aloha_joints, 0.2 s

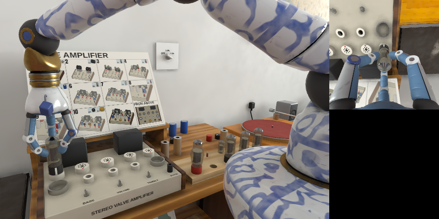R joints -50 50 1 65 0 64 -7, 447 459 935, -2 1 -100, 53 85 0, 24, tips 0 -20 146, 17 10 146, -17 10 145. Torso joints 548. Base. Camera -84 456 1151, 84 -48 -25, -49 -87 1
[-0.879, 0.872, 0.017, 1.140, -0.005, 1.122, -0.117, 0.17, 0.000, -0.020, 0.146, 0.017, 0.010, 0.146, -0.017, 0.010, 0.145, 0.548, 0.000, 0.000, 0.000]

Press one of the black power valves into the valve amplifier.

[-0.879, 0.893, 0.017, 1.136, -0.005, 1.112, -0.117, 0.06, 0.000, 0.004, 0.133, -0.014, -0.008, 0.124, 0.011, -0.006, 0.125, 0.547, 0.000, 0.000, 0.000]
